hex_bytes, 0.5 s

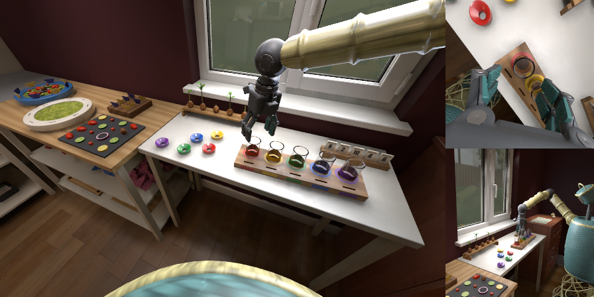R 121 348 476, -1 100 3, 94 0 34, 78. Base. Camera 1298, 0 67 75, 100 0 0

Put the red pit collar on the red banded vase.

B7F3C39948017B270A4E5800800800
